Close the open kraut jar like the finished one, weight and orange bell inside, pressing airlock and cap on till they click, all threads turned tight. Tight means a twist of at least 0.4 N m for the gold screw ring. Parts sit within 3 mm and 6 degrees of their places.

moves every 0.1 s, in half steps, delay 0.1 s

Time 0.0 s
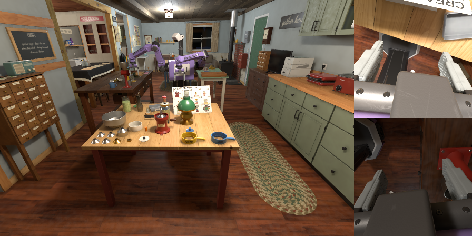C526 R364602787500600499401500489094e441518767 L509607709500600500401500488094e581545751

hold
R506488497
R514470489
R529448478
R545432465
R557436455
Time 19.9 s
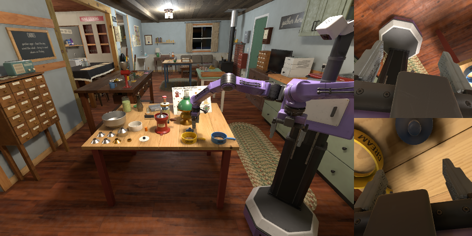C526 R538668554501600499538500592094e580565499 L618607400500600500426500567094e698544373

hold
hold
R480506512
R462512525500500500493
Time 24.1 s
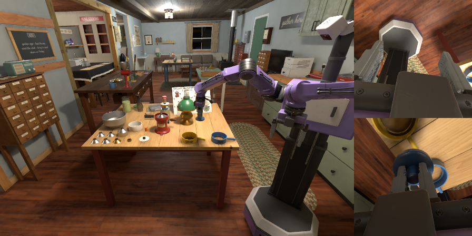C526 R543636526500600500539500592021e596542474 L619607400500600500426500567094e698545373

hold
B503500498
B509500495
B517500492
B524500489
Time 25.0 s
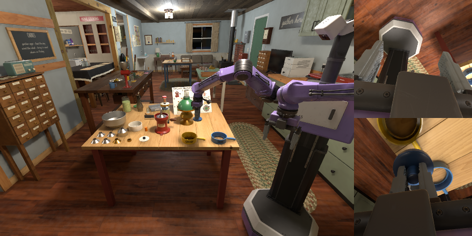C526 R537636524500600500543500590021e588542470 L607607395500600500429500570094e684545365

Re499506494 B554499472
L496502499 B558499471
R498500500 B563498468
B567498465
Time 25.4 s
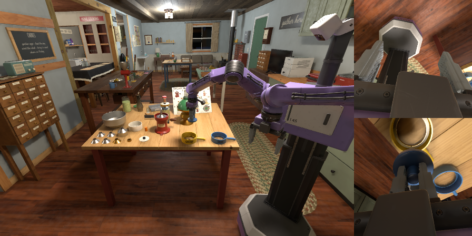C526 R526636522500600500550500587021e573543463 L586607388500600500434500575094e662545352

R500500502 B571498464
B574498463
B576497460
B578497459
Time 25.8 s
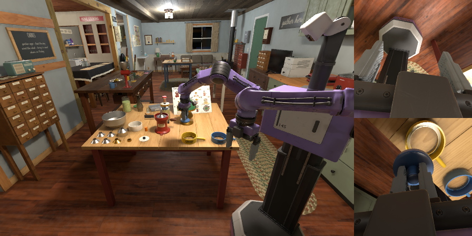C526 R512636520500600500558500581021e553543457 L559607380500600500442500582094e630545337

B578497460
B579497461
B578497460
B578497461
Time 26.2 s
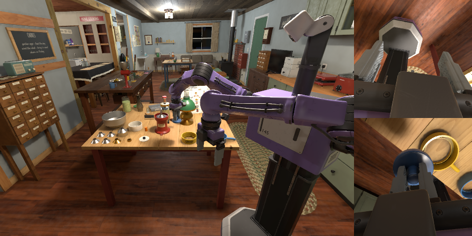C526 R499636520500600500566500575021e529543453 L530607376500600500451500587094e593545325

B576497462
B574497463
B571497464
B567498466
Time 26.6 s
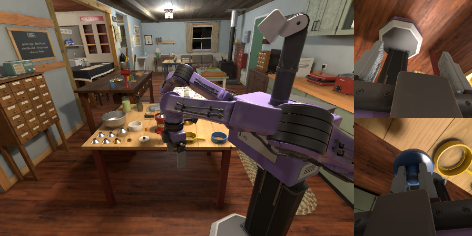C526 R481636521500600500575500566021e506543451 L495607375501600500462500592094e555545317

B563498469
B559498471
B555498472
B549498475
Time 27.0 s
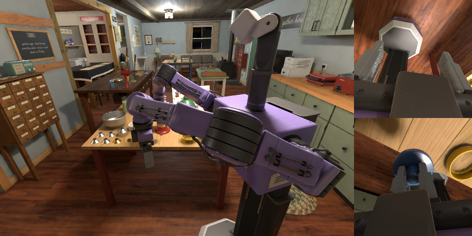C526 R469636524500600500581500559021e487543451 L468607377501600500471500596094e523545313

B543499479
B537499483
R502496498 B530499486
L504498497 B523499488
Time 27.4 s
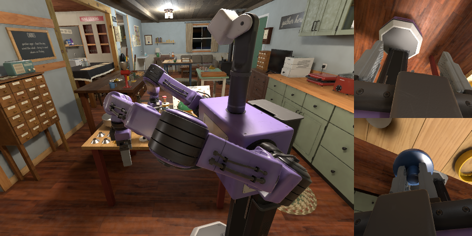C526 R459636526500600500584500554021e473543452 L450607379501600500477500597094e500545313

B517499492
B510499496
B504499498
B503499498
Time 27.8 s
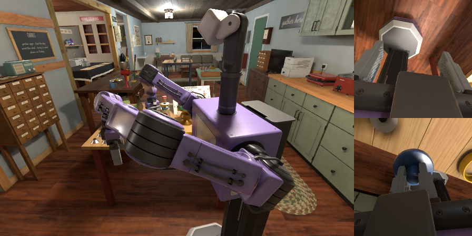C526 R455636527500600500586500552021e468543453 L442607380501600500479500598094e491545313

B508499495
B513499493
B518499494
B523499495
